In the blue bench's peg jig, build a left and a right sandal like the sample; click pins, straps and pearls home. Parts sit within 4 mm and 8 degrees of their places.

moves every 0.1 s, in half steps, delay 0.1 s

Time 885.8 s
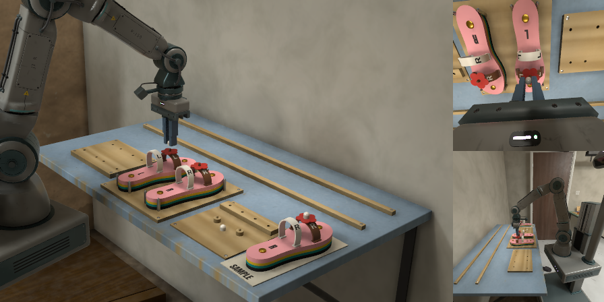C521 R467651653500600500434500575013e402549612

R500502500
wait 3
R500500500
hold
hold
R500504500
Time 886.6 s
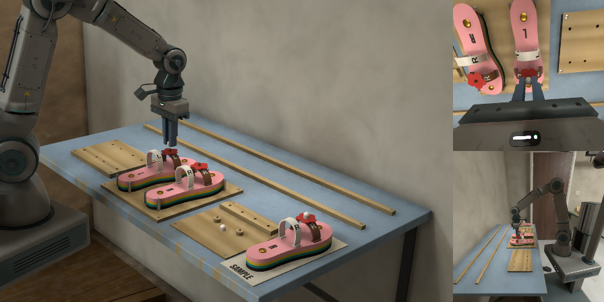C521 R467652653500600500434500575013e403549613

R500506500
R500512500
R500514500
R500512500
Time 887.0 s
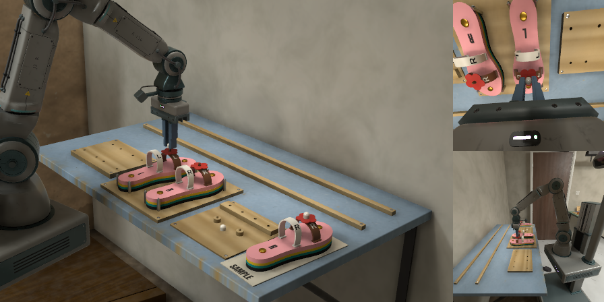C521 R467654653500600500434500575013e403549613

R500508500
R500506500
R500508500
R500508500
